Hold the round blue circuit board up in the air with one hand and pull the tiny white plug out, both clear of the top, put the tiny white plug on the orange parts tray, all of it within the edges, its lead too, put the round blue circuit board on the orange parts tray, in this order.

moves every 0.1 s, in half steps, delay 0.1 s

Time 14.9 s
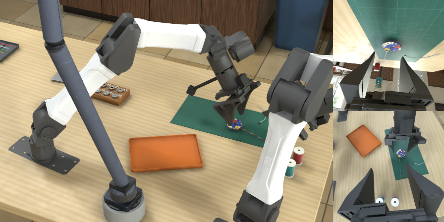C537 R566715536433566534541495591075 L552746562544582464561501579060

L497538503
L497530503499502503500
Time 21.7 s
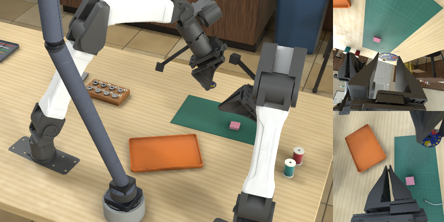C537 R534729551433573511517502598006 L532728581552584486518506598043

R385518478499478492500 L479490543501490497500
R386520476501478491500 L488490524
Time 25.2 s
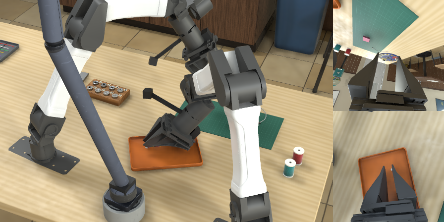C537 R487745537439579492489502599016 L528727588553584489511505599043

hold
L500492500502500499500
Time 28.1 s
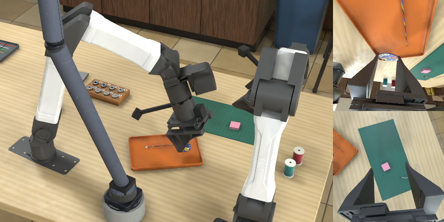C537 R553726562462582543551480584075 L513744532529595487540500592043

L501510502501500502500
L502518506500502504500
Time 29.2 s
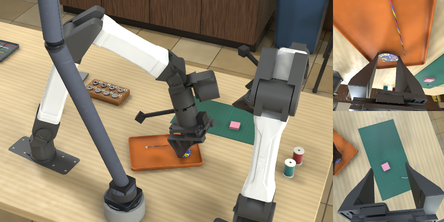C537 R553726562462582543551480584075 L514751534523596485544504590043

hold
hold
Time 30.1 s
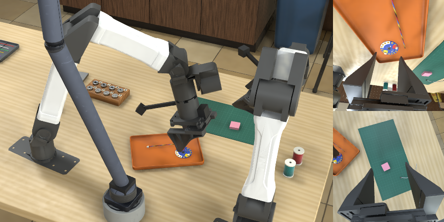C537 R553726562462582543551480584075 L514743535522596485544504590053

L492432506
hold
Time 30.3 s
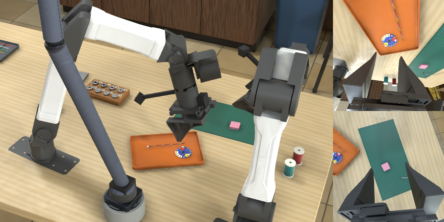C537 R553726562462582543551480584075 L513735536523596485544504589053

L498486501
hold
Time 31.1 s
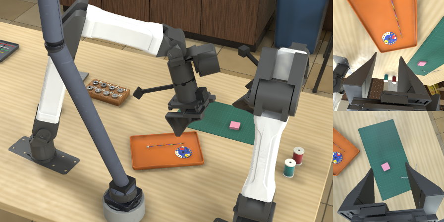C537 R553726562462582543551480584075 L513733536522596485544504590053

hold
hold
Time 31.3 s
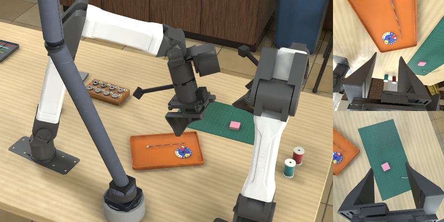C537 R553726562462582543551480584075 L513733536522596485544504590053

done
